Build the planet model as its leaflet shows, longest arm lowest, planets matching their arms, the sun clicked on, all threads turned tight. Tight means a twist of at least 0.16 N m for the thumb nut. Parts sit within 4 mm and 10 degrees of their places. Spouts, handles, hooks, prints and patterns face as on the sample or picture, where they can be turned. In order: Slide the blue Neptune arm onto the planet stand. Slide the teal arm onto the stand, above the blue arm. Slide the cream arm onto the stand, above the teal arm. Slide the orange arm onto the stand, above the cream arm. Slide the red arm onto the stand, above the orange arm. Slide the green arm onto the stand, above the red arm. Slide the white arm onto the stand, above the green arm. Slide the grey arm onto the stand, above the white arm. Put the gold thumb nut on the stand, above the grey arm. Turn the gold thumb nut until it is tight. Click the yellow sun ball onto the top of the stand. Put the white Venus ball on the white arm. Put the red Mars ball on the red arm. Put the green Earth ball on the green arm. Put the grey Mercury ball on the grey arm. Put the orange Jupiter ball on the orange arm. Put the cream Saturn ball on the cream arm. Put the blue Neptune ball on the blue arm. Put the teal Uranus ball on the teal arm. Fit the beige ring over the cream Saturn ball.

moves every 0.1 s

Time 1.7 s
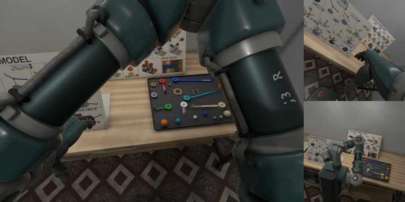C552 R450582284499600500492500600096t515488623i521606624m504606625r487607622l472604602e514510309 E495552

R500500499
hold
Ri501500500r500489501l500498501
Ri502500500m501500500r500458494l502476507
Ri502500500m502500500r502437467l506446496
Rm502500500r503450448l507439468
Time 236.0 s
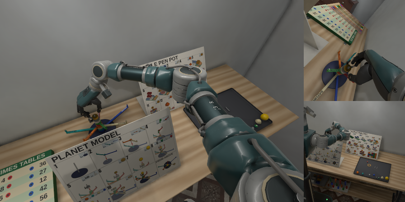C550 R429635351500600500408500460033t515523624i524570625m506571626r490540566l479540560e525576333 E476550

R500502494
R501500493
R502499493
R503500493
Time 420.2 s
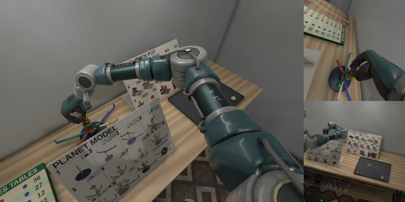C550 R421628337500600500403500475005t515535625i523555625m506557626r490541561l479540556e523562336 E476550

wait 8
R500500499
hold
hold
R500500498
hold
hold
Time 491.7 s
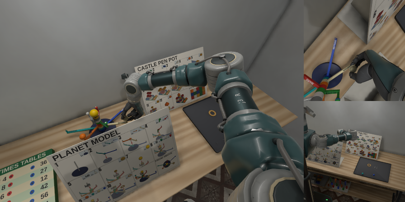C550 R463651356438571466562571535014t514530624i524559625m506560624r490543556l478542551e549566335 E476550

hold
R500502498t502515496i499496499
hold
hold
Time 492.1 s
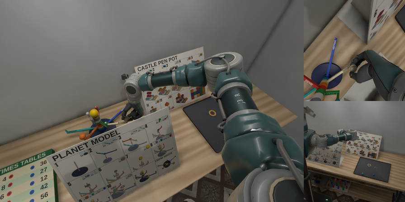C550 R464652356438571466562571535014t514531624i524560625m506561625r490543556l478542551e549566335 E476550

hold
R500500498t501507498i499497499m500498499
Rt500499500i500499500m500499500
R500499498i500501500m500501500
Rt500498500i500501500m500502500
Rt500498500i500502500m500503500
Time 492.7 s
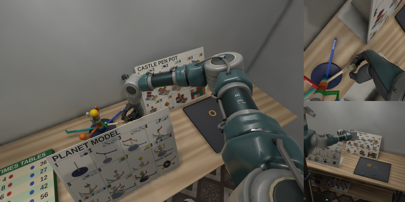C550 R464652355438571466562571534019t514529624i524562625m506563625r490543556l478542551e549566334 E476550

Rt500497500i500502500m500503500
Ri500504500m500503500
hold
Ri500503500r500499502l500499501
Rm500501500r500498504l501497503
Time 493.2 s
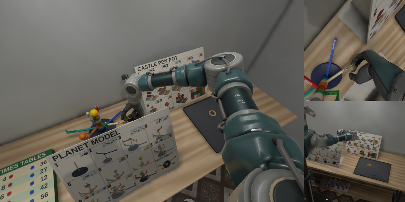C550 R464652355438571466562571534025t514527624i524566625m506566625r490542557l478541551e549566335 E476550

Ri499502500m500501500r500499503l501498505
Rt501499500r500499506
Rm500501500
Rr500499505l500500502
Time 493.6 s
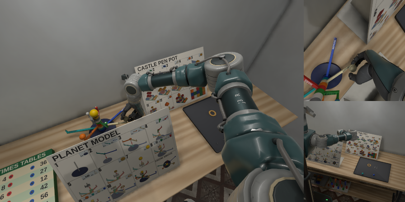C550 R464652355438571466562571534027t515526624i523568625m506567625r490541563l478539556e549566335 E476550

R500498500r500500502
R502496501r500500502l500500502
R503494502
R504494501l501500502
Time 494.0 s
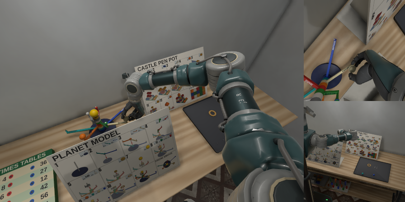C550 R465651356438571466562571534027t515526624i523568625m506568625r490540566l478539558e549566334 E476550

R505494502
R506496502
R506497502
R504499501
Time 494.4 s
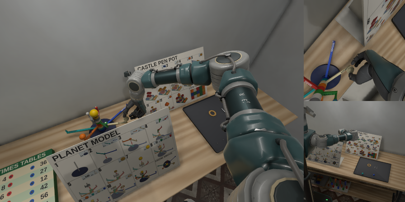C550 R467649357438571466562571535027t515526624i523568625m506568625r490540566l479539559e552565334 E476550

hold
hold
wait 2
R500502499
R501504500
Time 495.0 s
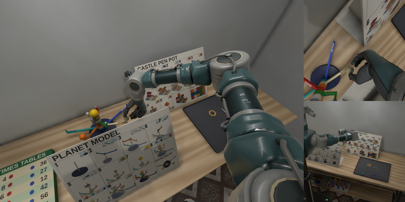C550 R467650357438571466562571535027t515526624i523568625m506568625r490540566l479539559e552565334 E476550

R501505500
R500504499
R499503498
R499503498
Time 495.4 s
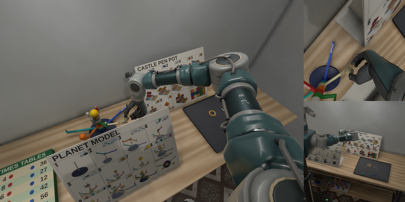C550 R467651358438571466562571534028t515525624i523568625m506568625r490540566l479539559e552566334 E476550

hold
hold
Rt500503500
hold
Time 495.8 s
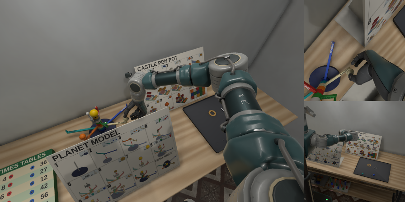C550 R467652358438571466562571534029t515523624i523568625m506568625r490540566l479539559e551566334 E476550

Rt500504500
hold
Rt500505500
R500502498
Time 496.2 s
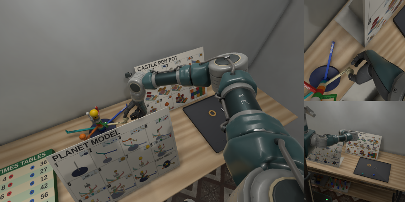C550 R467652358438571466562571534029t515524625i523568625m506568625r490540566l479539559e551566334 E476550

R500503498t500505500
R500504498
R500505498t500507499
hold
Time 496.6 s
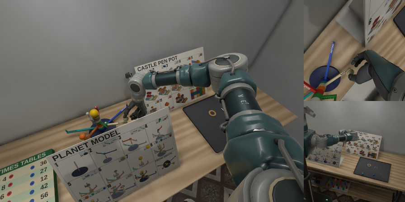C550 R467652358438570466561571535030t514523625i523568625m506568625r490540566l479539559e551567334 E476550

hold
Rt502509498
Rt502510498
hold
Rt502510498
Rt502511498
Rt502511498
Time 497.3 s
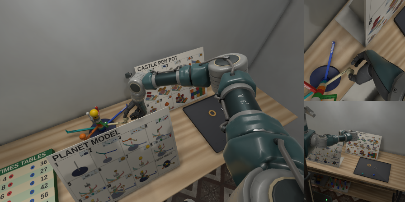C550 R467652358438570466561571535029t515524625i523568625m506568625r490540566l479539559e551567334 E476550

Rt501505499i500498500m500498500
R501502498t501510498i500496499m500497499r500500499
R501499498t501509498r500500498l500500499
R500496498l500500498
R504491499501500498500r500500498
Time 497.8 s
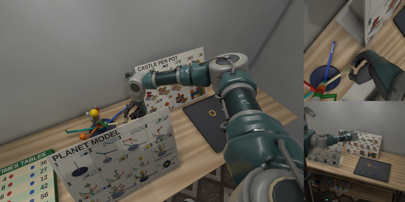C550 R467651358438570465561571534023t515527624i523564625m506565624r490540564l479539558e552566334 E476550

R517480503503500495500
R530470507505500492500t500504499i500499500e519476498
R537468508507501490500t500503500i500498500m500499500r500500499l500501499e520474497
R539473506507500489500t499495502i500502501m500501502r500500503l500500502e519476496
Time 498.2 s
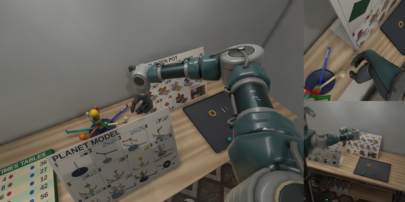C550 R478642361445578470568563538016t516533623i523563625m506565624r490540563l479539557e558559333 E476550

R539479504507500488500t500504500i500498500m500498500r500500502l500500501
R539482504507500488500t500495501i500502501m500501501r500500502l500500502
R539483503507500489500l500500501
R540486502506500489500
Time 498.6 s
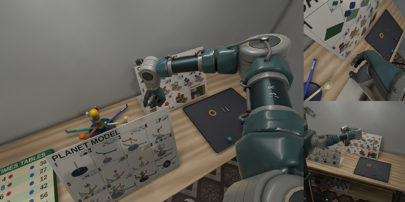C550 R494634363458588479577548543020t515530624i523565626m506565625r490540565l478539559e566551330 E476550

R541489501506500489500i500501500
R541491501507501489500e519490490
R541492500507500489500e520491489
R541494499507500489500
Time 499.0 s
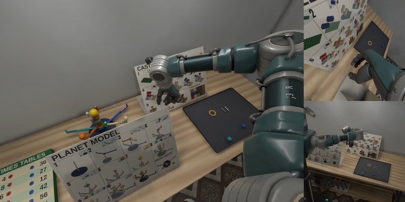C550 R511631364471595487583532546023t515528624i523566626m506566625r490540566l478539559e575548326 E476550

R541497498507500489500
R541500497507500489500
R542501497507500489500
R542502497507500489500
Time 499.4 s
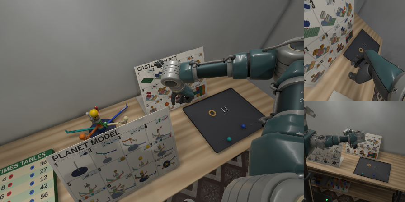C550 R528631364485599497586514549023t515528624i523566626m506566625r490540566l478539559e583548321 E476550

R542504496507498489500e524510482
R543506495507495489500e524510480
R544508494507492489500e527512476
R543508494507490490500
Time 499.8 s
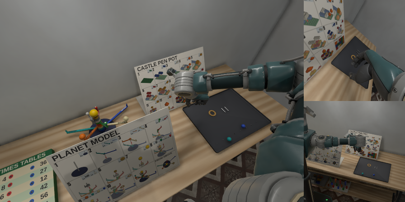C550 R546633364500600506584497554023t515528624i523566626m506566625r490540566l478539559e593552313 E476550

R544510493506489493500
R544511494504488497500
R546513494502488499500
R546514493500488500500
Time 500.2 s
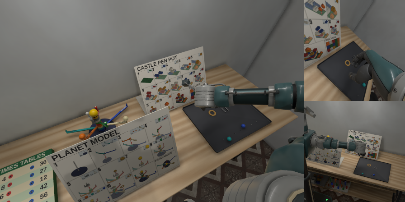C550 R565638362505599512574488566023t515528624i523566626m506566625r490540566l478539559e605555297 E476550

R546514493500489500500
R546515493500489500500e520499458
R546516493501488500500e516496463
R547516493501488500500e512495465
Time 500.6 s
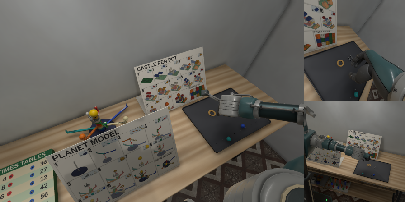C550 R583645360504599512562488577023t515528624i523566626m506566625r490540566l478539559e613556281 E476550

R547516492501488500500
R547516492500488501500
R546518492500488501500
R546518493500489500500
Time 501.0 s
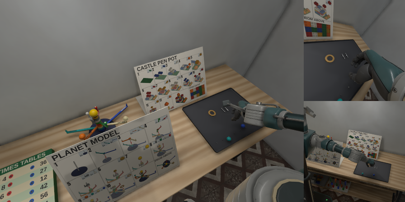C550 R602651358501599513548488587023t515528624i523566626m506566625r490540566l478539559e616554270 E476550

R546518493501489500500
R542516493501489500500
R526510494500493500500
R509503498
